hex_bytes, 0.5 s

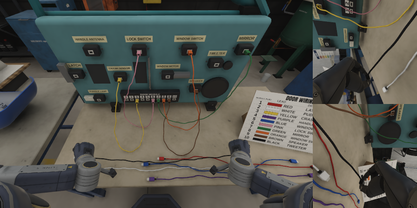R 405 605 225, 70 71 0, 0 0 100, 4, tips 15 32 124, 16 59 126, 6 45 62, -10 43 56, -22 42 51. L -351 600 208, -71 71 -2, 3 0 -100, 4, tips 16 -34 124, 16 -60 125, 7 -45 62, -10 -43 56, -22 -42 51. Base. Head 0 48. Camera 711, 0 74 67, 100 0 0

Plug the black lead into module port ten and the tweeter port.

6D0AA27026567F8656FFF80080080080080080080080080080080080080080080093A6E435594680293AFFF800800800800800800800800800800800800800800800800800800800800
